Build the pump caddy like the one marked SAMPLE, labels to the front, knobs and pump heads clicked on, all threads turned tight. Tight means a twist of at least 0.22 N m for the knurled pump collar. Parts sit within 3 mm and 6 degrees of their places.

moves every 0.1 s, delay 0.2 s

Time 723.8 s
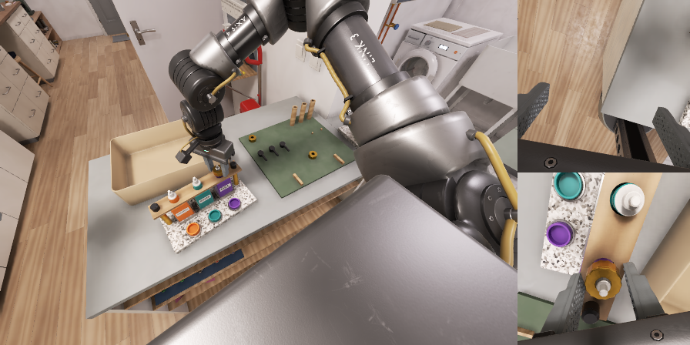C554 R470619338500600500405500531042e520514352 L361589277500600500582500557110e366505217 E466553

R500500499500462500500
R500500499500483500500
hold
R501500501500500500484
hold
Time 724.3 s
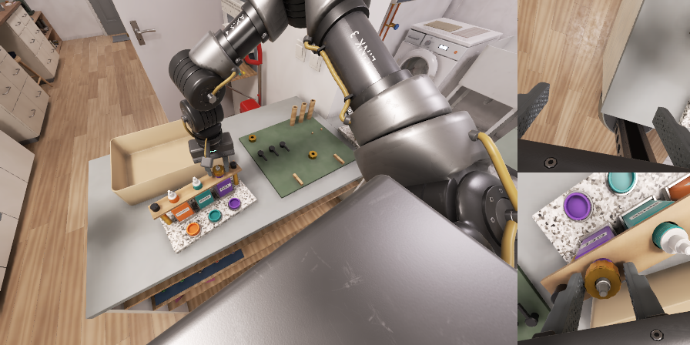C554 R470619338499600500406499467042e519513351 L361588277500600500582500557110e366505217 E466553

R500500500
hold
R500500499500504500500
R500500500500523500500
R500500500500544500490
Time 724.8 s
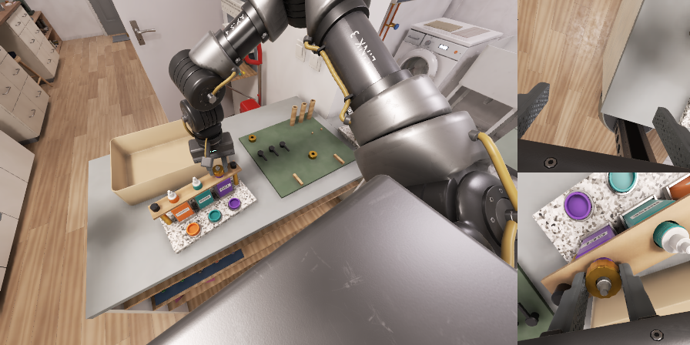C554 R470619338500600500406500467033e519513350 L361588277500600500582500557110e366505217 E466553

R500500500500557500500e503506504
R500500500500561500500
R500500500500561501500
R500500500500561501500
R500500500500561501500e502507504
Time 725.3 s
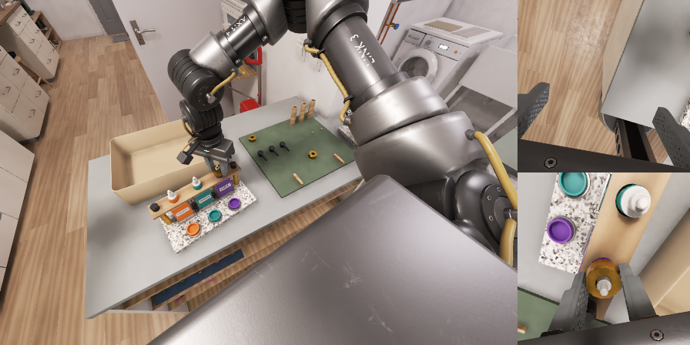C554 R470619338500600500410500543033e520515352 L361588277500600500582500557110e366504217 E466553

R500500500500561500500
R499500500500561500500
R499500500500562500500
R500500500501561501500e502507503
R500501500501561501500
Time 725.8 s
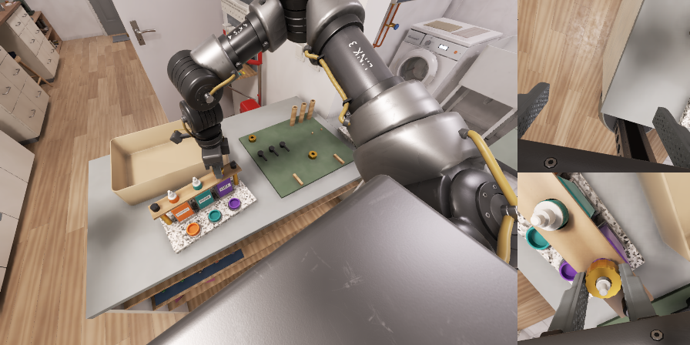C554 R470620338501600500489500599033e521519354 L361589277500600500582500557110e366505217 E466553

R500500500500561501500
R500500500500561500500
R500500501500561500500e502506503
R500501500501561500500
R500501500501562500500
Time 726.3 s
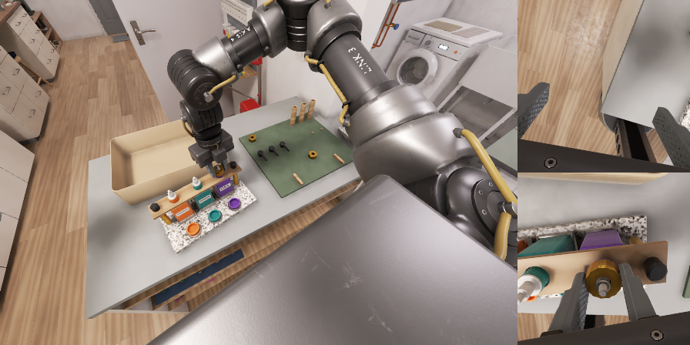C554 R470620338501600500579500561033e522524356 L361588277500600500582500557110e366505217 E466553

R500500500501561500500
R500500501500562500500e502507503
R500500501500562500500e499499499
R500500501500561500500e499495498
R500501500500560500500
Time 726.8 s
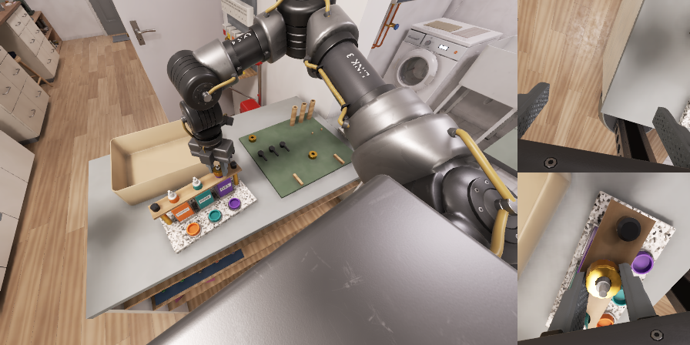C554 R470620338501600499593499464033e523528358 L361589277500600500582500557110e366505217 E466553

R500501500500561500500
R500501500500561500500e501503501
R500501500500562500500e499495498
R500501500500561500500
R500501500500561500500e501502501
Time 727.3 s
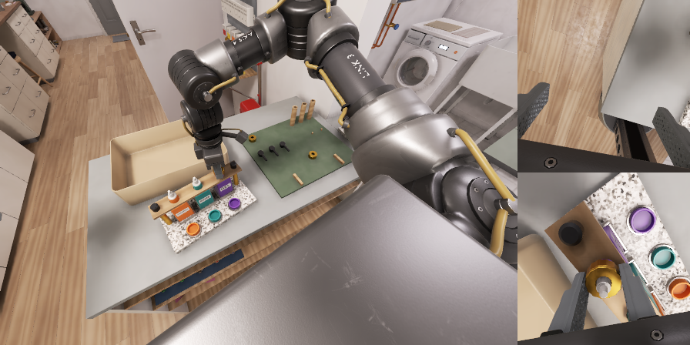C554 R470620338500600499518499402033e523528358 L361588277500600500582500557110e366505217 E466553

R501501500500557500500
R501501500500539500500
R500500500500517500500
hold
hold
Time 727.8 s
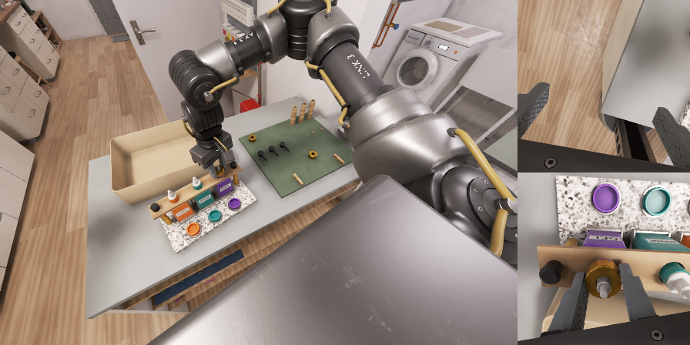C554 R470620338500600500438500421033e523528358 L361588277500600500582500557110e366505217 E466553

R500500500500500500510
R501500500500496500509
R501500500500478500500
R501500500500456500500e498493497
R500500500500443500500
R499500499500440500500
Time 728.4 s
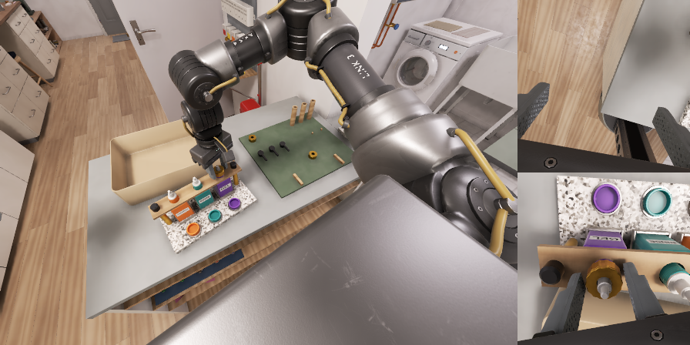C554 R470620338500600500446500416042e523528358 L361588277500600500582500557110e366505217 E466553

R500500499500439500500
R500500500500439500500e497490496
R501500500500439500500
R500499500500439501500
R500500499500440501500
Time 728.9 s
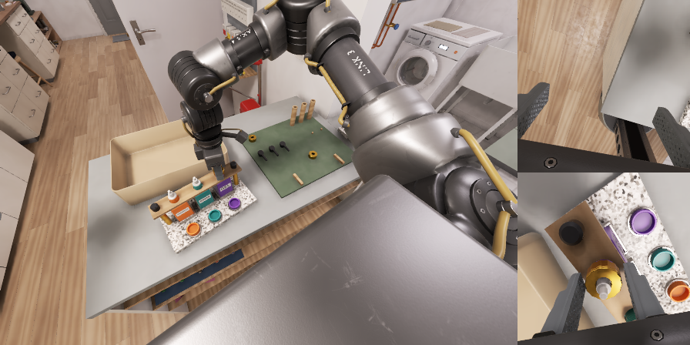C554 R470620338500600500540499408042e522525357 L361588277500600500582500557110e366504217 E466553

R500499500501439500500e497491496
R500500500501439500500
R500499500500438500500e496489494
R501500500500439500500
R500499500500439500500
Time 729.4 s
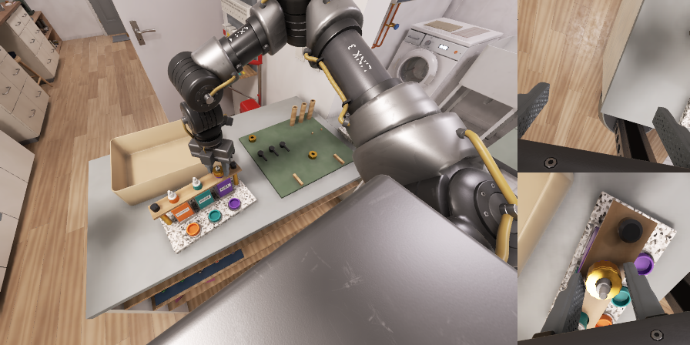C554 R470620338500600500599500486042e521521355 L361589277500600500582500557110e366505217 E466553

R500500500500440500500e496492495
R500500500500439500500
R500500500500439500500
R501500499500439500500e497492495
R500500500500439500500e499497498
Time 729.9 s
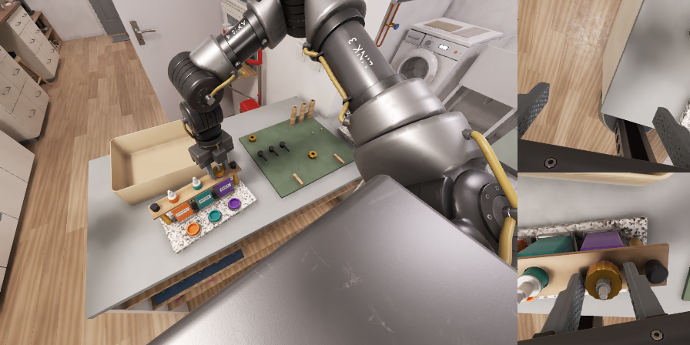C554 R470620338500600500564500577042e519517352 L361588277500600500582500557110e366505217 E466553

R500500500500439500500
R500500500500440500500
R500500500500439500500
R500499500500439500500e503503503
R500500500500439500500
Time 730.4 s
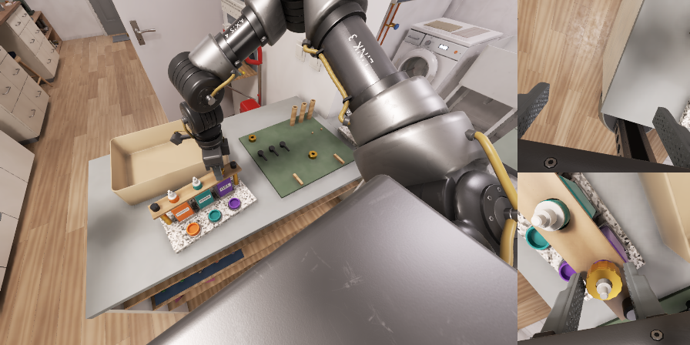C554 R470620338500600500468500595042e519514351 L361588277500600500582500557110e366504217 E466553

R501500500500440500500
R501500500500439500500
R500499500500439500500
R500500499500443500500
R500500500500461500500
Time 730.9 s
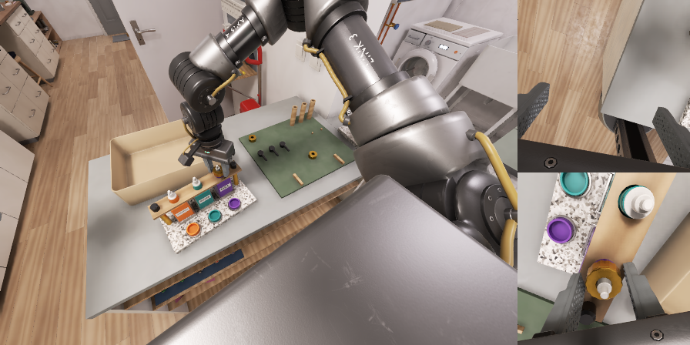C554 R470620338500600500402500522042e519514351 L361588277500600500582500557110e366505216 E466553

hold
hold
R500500500500500500484
hold
hold
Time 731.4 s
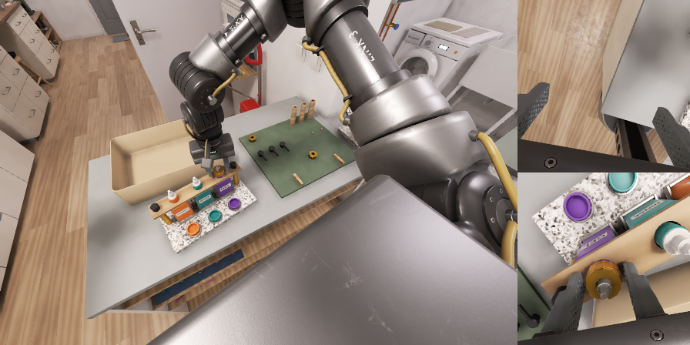C554 R470620338500600500405500468042e518512350 L361588277500600500582500557110e366505217 E466553

hold
R500500500500504500500
R500500500500523500500e500501501
R500500500500544500490
R500500500500558500500
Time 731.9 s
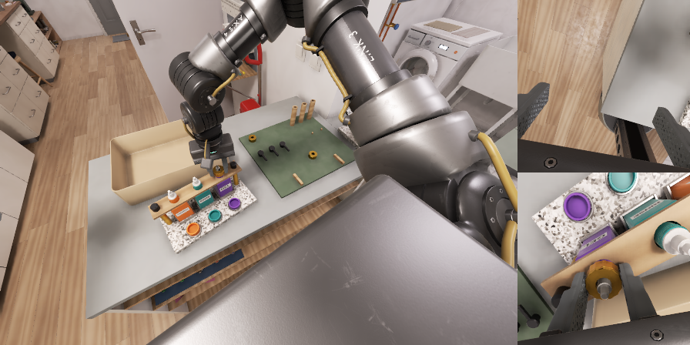C554 R470620338500600500405500469034e518513350 L361588277500600500582500557110e366505217 E466553

R500500500500560500500
R500500500500561501500e504507504
R500500500500561501500
R500500499500562500500
R500500500500561500500
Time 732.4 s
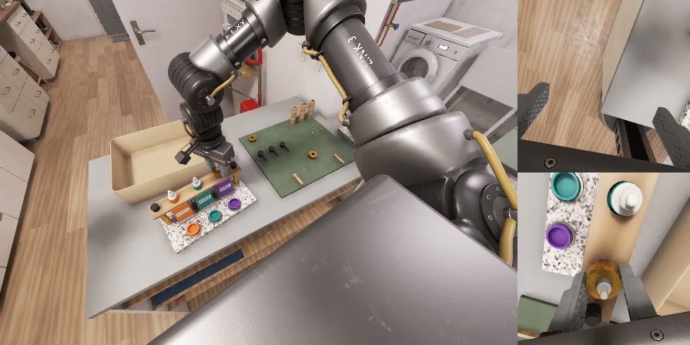C554 R470620338500600500415500553034e519516352 L361589277500600500582500557110e366505217 E466553

R500500500500561500500e503508505
R500500500500561501500
R500500499500561500500
R500500500500561500500e502507503
R500500500500562500500
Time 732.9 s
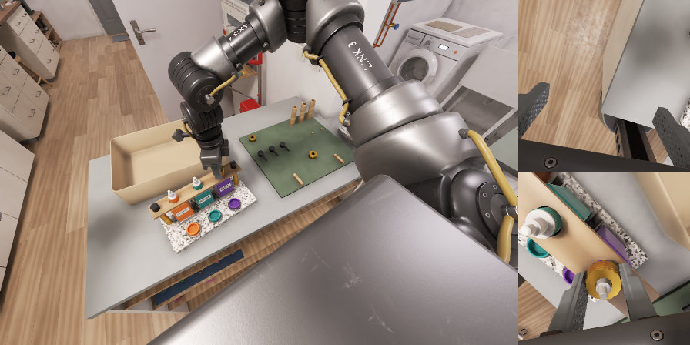C554 R470620338500600500501500600034e521520354 L361588277500600500582500557110e366505217 E466553

R500500500500562500500
R500500500500561500500
R500500500500561500500e502506503
R500500500500561500500
R500500499500562500500
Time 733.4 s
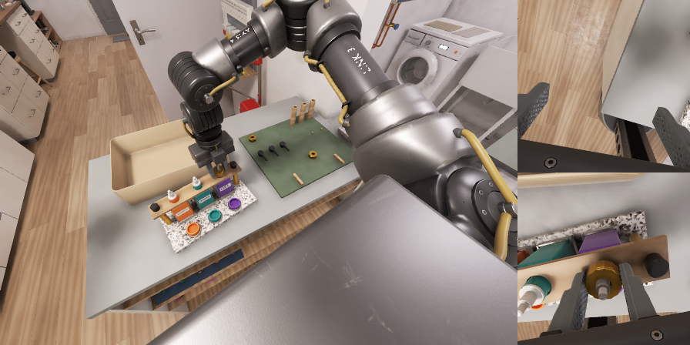C554 R470620338500600500586500551034e522524356 L361588277500600500582500557110e366504217 E466553

R500500499500562500500
R500500500500561500500e501506502
R500500500500561500500
R500500500500561500500e500496499
R500499500500561500500
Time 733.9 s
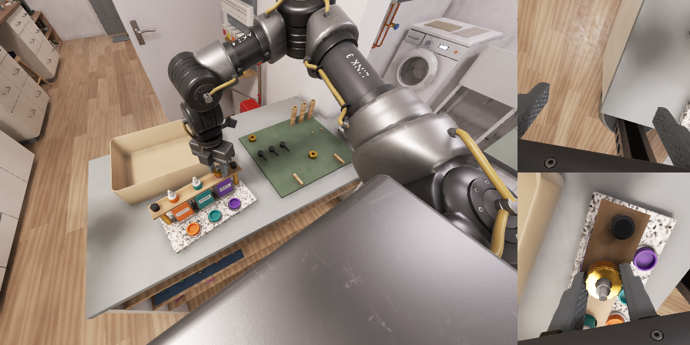C554 R470621338500600500588500453034e523528357 L361588277500600500582500557110e366504217 E466553

R500499500500561500500e499498499
R500500500500562500500
R500500500500561500500e500499500
R500500500500561500500e500496499
R500499500500557500500
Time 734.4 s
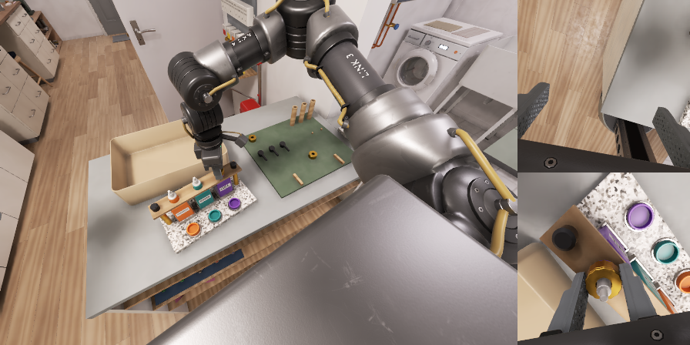C554 R470621338500600500506500400034e523528358 L361588277500600500582500557110e366504217 E466553

R500499499500539500500
R501500500500518500500
R501500500
hold
hold
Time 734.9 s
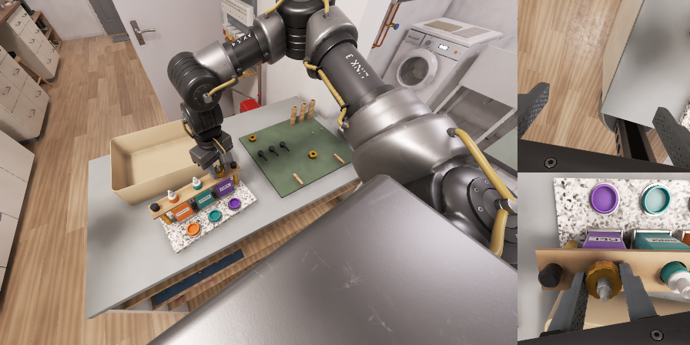C554 R470621338500600500437500423034e523528358 L361588277500600500582500557110e366504217 E466553

hold
R500499499
hold
hold
R501499499500500500510
R501499499500500500508
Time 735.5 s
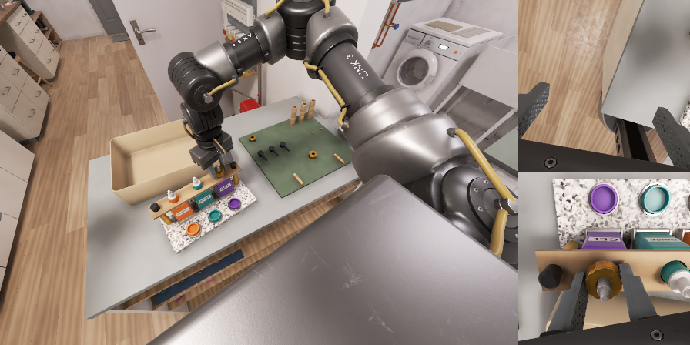C554 R470621338500600500436500423034e523528358 L361588277500600500582500557110e366504217 E466553

hold
R500499500
R500500500500488500500
R500500500500466500500e499493498
R500500500500448500500
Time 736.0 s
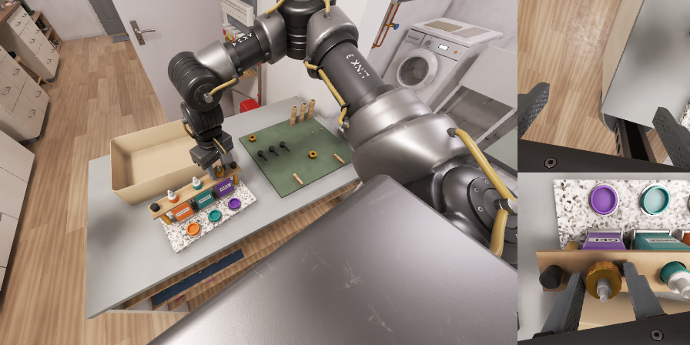C554 R470620338500600500437500422042e523528358 L361588277500600500582500557110e366504217 E466553

R500499500500440500500
R500500500500439500500e499492497
R500500500500439500500
R500500500500438500500
R501500500500439500500e498491496
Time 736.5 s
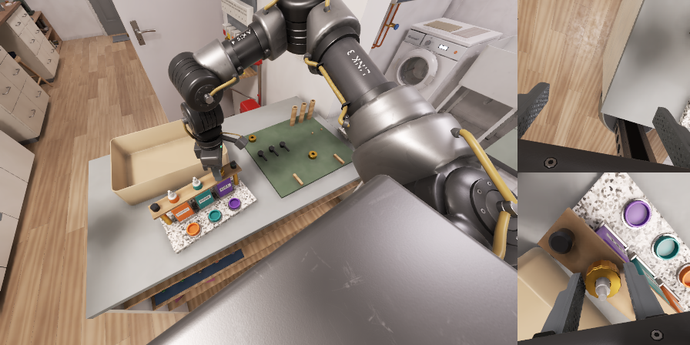C554 R470621338500600500519500402042e522525357 L361589277500600500582500557110e366505217 E466553

R500500500500439500500
R500499500500439500500
R500500500500438500500e497491496
R501500500500439500500
R500500500500439500500
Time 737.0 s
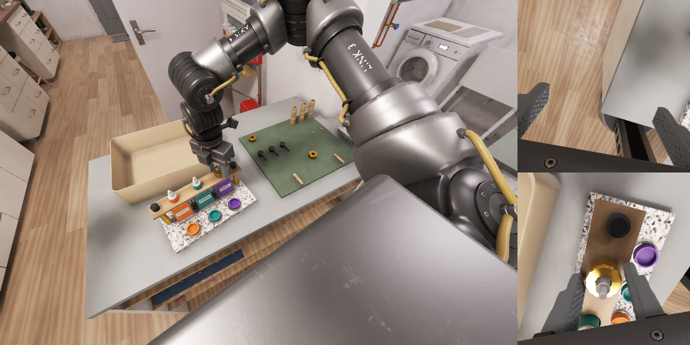C554 R470620338500600500594500466042e521521355 L361588277500600500582500557110e366505217 E466553

R500500499500439500500
R500500500500439500500e496491494
R500500500500439500500
R500499500500439501500
R500499499500439501500
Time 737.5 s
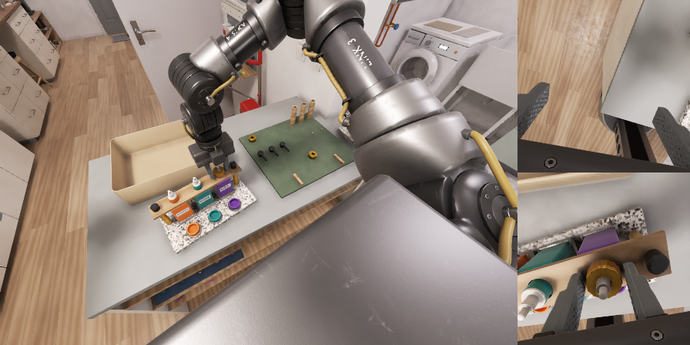C554 R470621338501600500578500563042e520517353 L361589277500600500582500557110e366504217 E466553

R501500500500439500500e501500501
R500500501500439500500
R500500501500439500500
R500500500500439500500e500500500
R500500499500439500500
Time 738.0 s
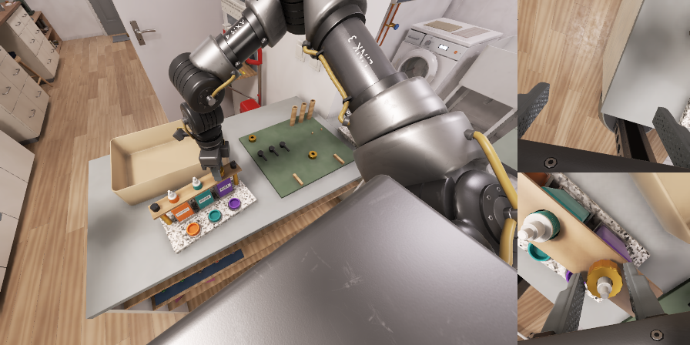C554 R470621338500600500487500599042e519515352 L361589277500600500582500557110e366505217 E466553

R500500499500439500500
R500499500500439500500e500499500
R500499500500438500500e503504503
R500500500500439500500
R500501500500438500500
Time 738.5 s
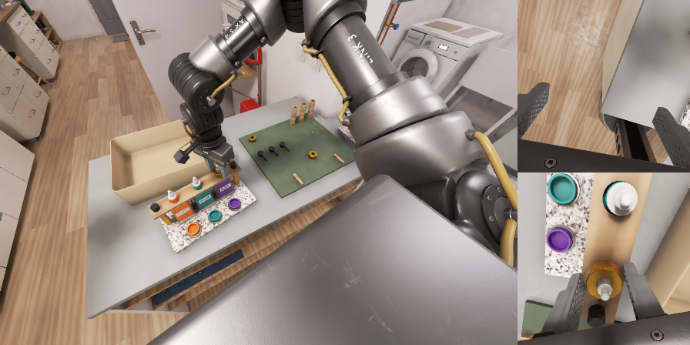C554 R470620338500600500409500541042e519515351 L361589277500600500582500557110e366505217 E466553

R500500500500451500500
R500500500500472500500
hold
hold
R501500500500501500486
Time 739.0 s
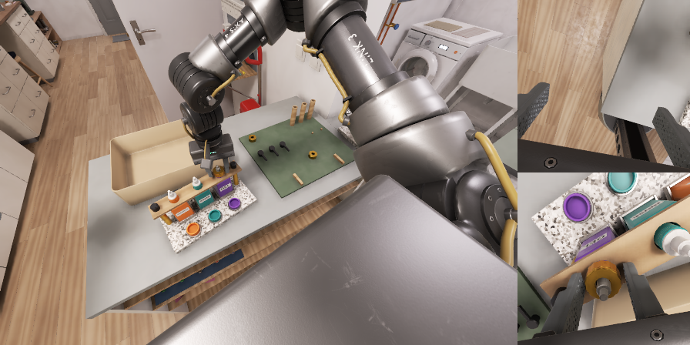C554 R470620338500600500406500467042e519514351 L361588277500600500582500557110e366504217 E466553

hold
hold
R500499500
hold
hold
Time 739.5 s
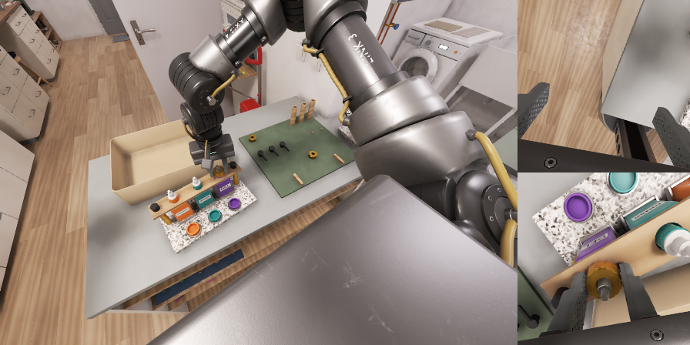C554 R470620338500600500405500468034e519514351 L361588277500600500582500557110e366504217 E466553

R500500500500512500491
R500500500500533500500e501502502
R500500500500551500500
R500499500500558500500
R500499500500560500500
R500500500500560501500e504507504
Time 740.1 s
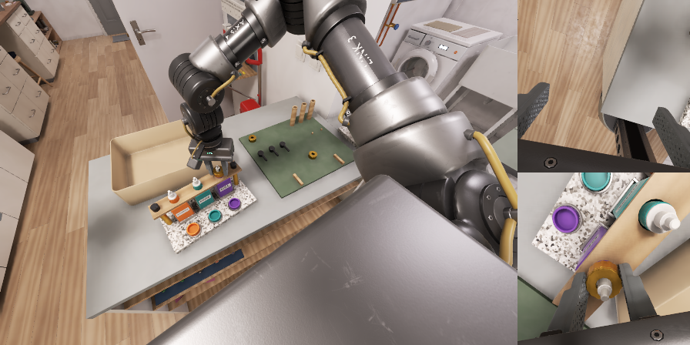C554 R470621338500600500401500513034e519516352 L361589277500600500582500557110e366505217 E466553

R500500500500560501500
R500500500500559500500
R500499500500560500500
R500500500500560500500
R501500500500560500500e502506503
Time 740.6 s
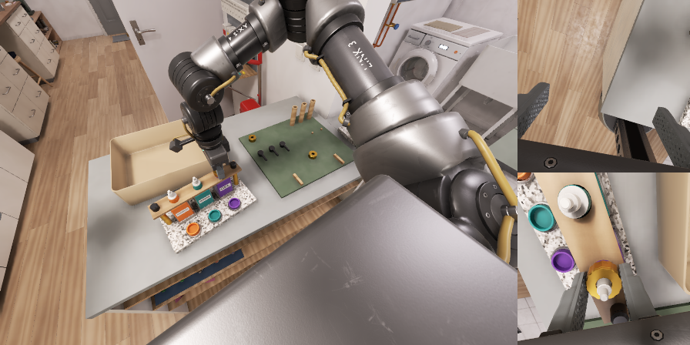C554 R470620338500600500457500591034e520519354 L361588277500600500582500557110e366504217 E466553

R501500499500560500500
R501499499500559500500
R500499499500559500500
R500499500500560500500
R500499500500560500500e500506502
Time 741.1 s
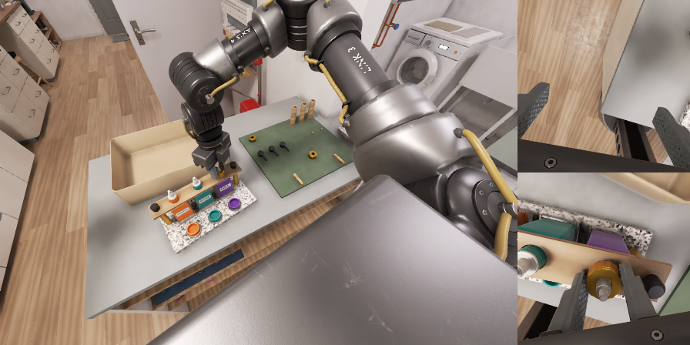C554 R470621338500600500553500585034e522523356 L361588277500600500582500557110e366505217 E466553

R500499499500560500500
R500499499500559500500
R500499499499560500500e502505502
R500499500499560500500
R500499499499552500500e500496499
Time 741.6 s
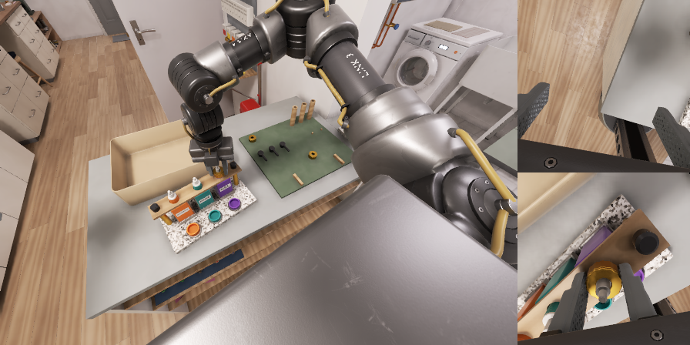C554 R470621338500600501600500501034e522527357 L361589277500600500582500557110e366505217 E466553

R500499499500538500500
R500499499500527500500e499494498
R500498499500522500500
R500498499500522500500
R500500500500494500500
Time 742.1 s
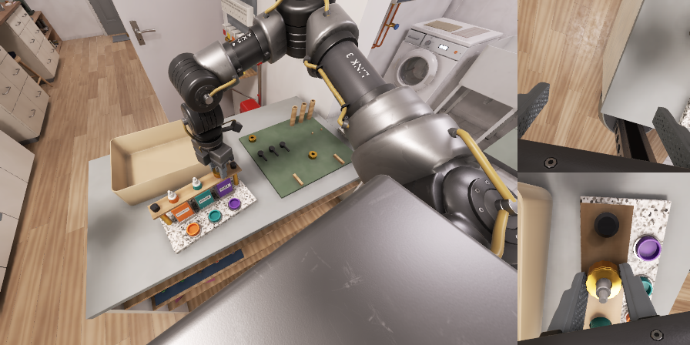C554 R470621338500600500578500437034e522527357 L361589277500600500582500557110e366505217 E466553

hold
hold
hold
hold
R500500500500504500500
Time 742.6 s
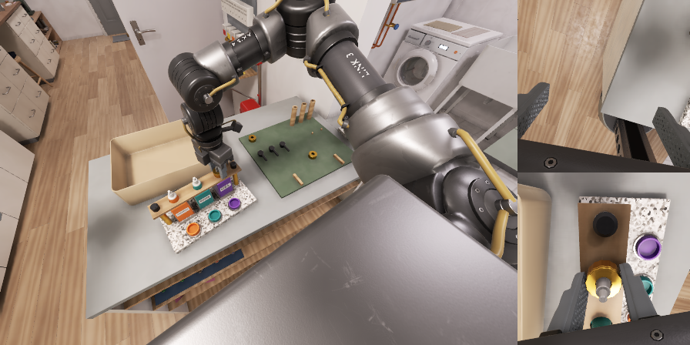C554 R470621338500600500579500438034e522527357 L361589277500600500582500557110e366505217 E466553

R500500500500508500500
R500499500500510500500
R501499500500509500500
R501499500500507500500
hold
hold
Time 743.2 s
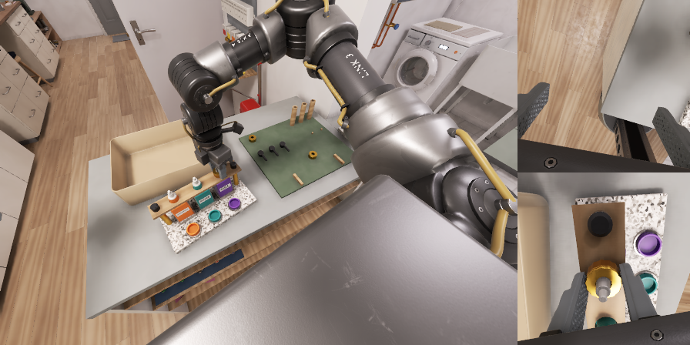C554 R470621338500600500572500431034e522528357 L361589277500600500582500557110e366505217 E466553

R500499500500502500510
R500499500500502500509
hold
hold
R500498500
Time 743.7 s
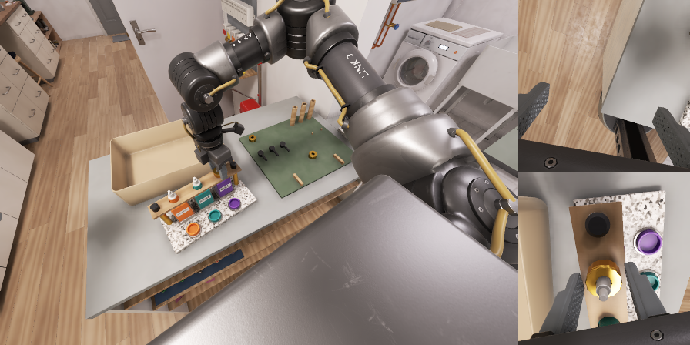C554 R470621338500600500570500429044e523528358 L361589277500600500582500557110e366505217 E466553

R501489500
R501479502500499500508
R503476507500498500500
R505479513500495500500
R509487524500490500500
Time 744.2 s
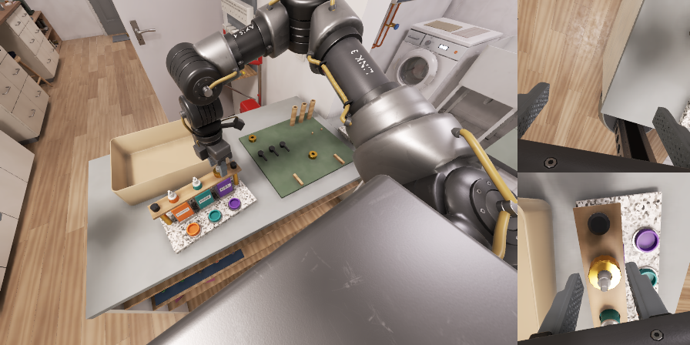C554 R470616339500600500570500429051e524525357 L361589277500600500582500557110e366505217 E466553

R512494535500484500500
R516503544500480500500e521499505
R517510548500479500500e519502505
R518517549501479500500
R518522550501479500500
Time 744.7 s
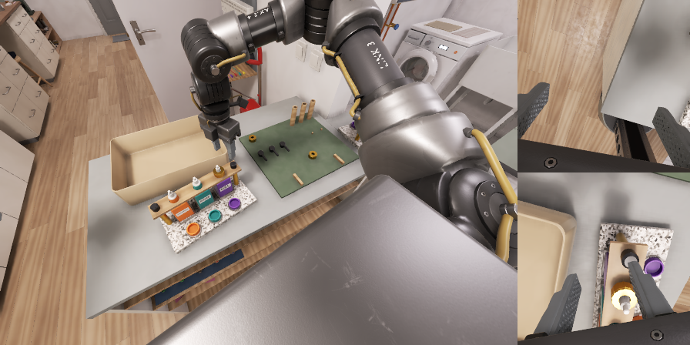C554 R475612354500600500584500446051e532522358 L361589277500600500582500557110e366505217 E466553

R518524550501479500500
R517524549500479500500
R517523549500479500500
R517522549501479500500e502519505
R517521550501479500500e501526506
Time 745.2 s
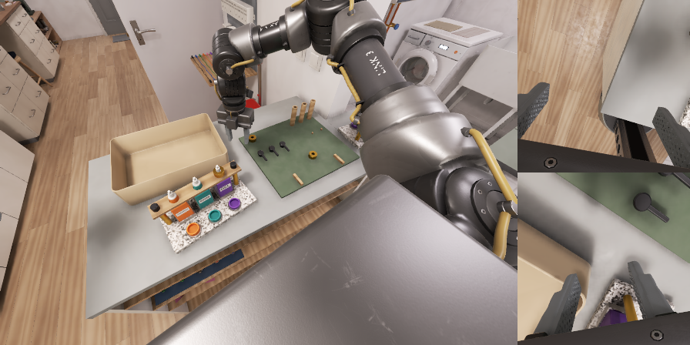C554 R483623378500600499598500478051e537527361 L361588277500600500582500557110e366505217 E466553

R518521550501479500500e497528505
R517521548500479500500e491528503
R515520543501481500500e487526501
R510520530501487500500e487524500
R505518515501493500500e492520500
